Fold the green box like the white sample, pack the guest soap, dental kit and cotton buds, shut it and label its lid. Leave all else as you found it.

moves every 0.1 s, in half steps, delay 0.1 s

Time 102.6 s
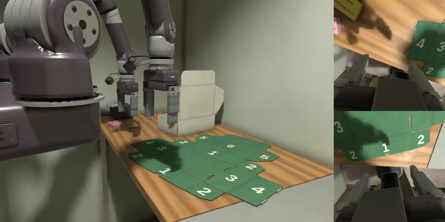C512 R496540406500600499563500422094e479423374 L459553491500600500563500422094e436439460

hold
hold
E488504
E461511
E427521
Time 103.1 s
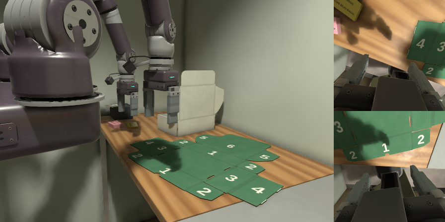C512 R496540406500600499563500422094e479423375 L459553491500600500563500422094e436439460

E401529
E392532
E404528
E434519
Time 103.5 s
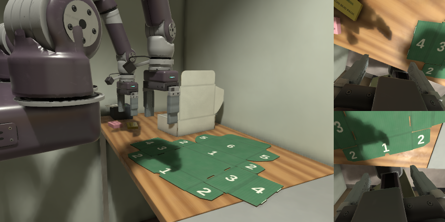C512 R496540406500600499563500422094e479423375 L459553491500600500563500422094e436439460

hold
hold
hold
hold
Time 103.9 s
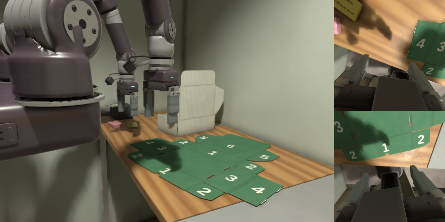C512 R496540406500600499563500422094e479423375 L459553491500600500563500422094e436439460

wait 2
R525526480498500503494 L511516464496500502494
R551550462498498506487 L523532429493498503487
R564562453497498508500 L531538413492498505500
R565564452497498508494 L532536411492498505494
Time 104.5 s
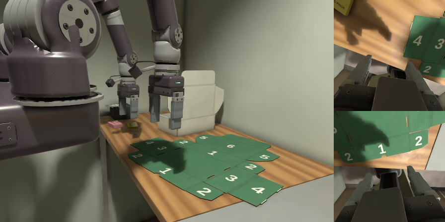C512 R501545402497600499563501422081e485426376 L462556484499600498563499422081e439440458

R564562453497498508500 L529536411492498505500
R564562453497498508493 L528536413491498503493
R564562453498500506500 L526538412491498503500
R562562452497500505494 L529536412491498503494
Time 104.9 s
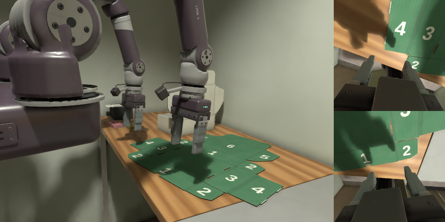C512 R515558392490599497564504423068e501436376 L468564466495600492564497423068e448445452

R562562452496498507500 L529536412491498503500
R559558457497498505500 L526534419492500502500
R537538472498498503500 L517524449494500501500
hold
